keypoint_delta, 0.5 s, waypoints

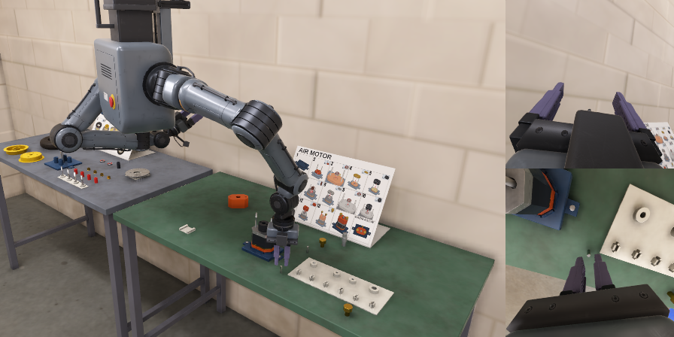R 106 738 1153, 0 100 0, 99 0 -15, 20. L -223 394 1771, 73 -51 45, 52 0 -85, 94. Base. Camera 1640, 1 35 94, 100 -2 0

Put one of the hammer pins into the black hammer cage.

R500512500498499500498499500 L500500500500500500500500500 B500500500
